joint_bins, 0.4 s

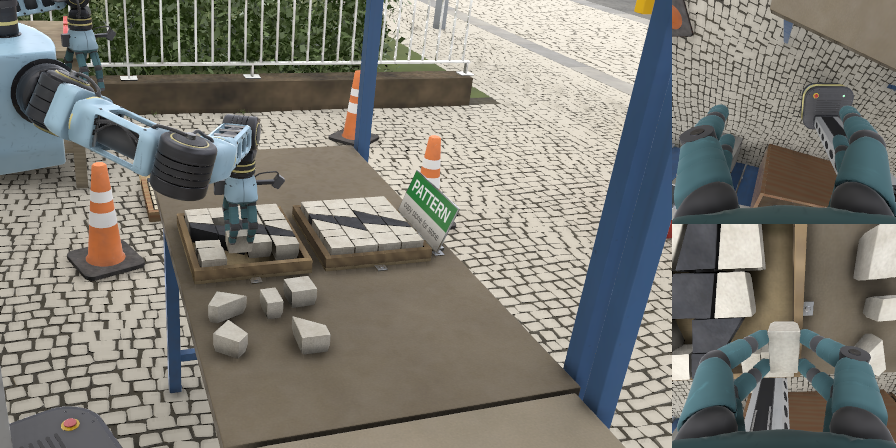R joints 62 73 -75 120 -103 84 -23, 397 -294 937, 0 -1 -100, -36 -93 1, 27, tips 18 -21 130, 19 22 130, -19 22 130, -19 -22 130. L joints 107 95 -93 121 -84 103 -63, 353 405 1090, 0 0 -100, 0 -100 0, 112, tips 19 66 131, 19 -66 131, -19 -66 131, -19 66 131. Torso joints 753. Base. Camera -347 -1484 1646, 58 69 -44, 78 -62 7

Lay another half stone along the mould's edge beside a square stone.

127 128 128 129 128 128 128 27 128 128 128 128 128 128 128 128 128 128 128 128 128 128 128 127 128 128 127 255 128 128 128 128 128 128 128 128 128 128 128 128 128 128 128 128
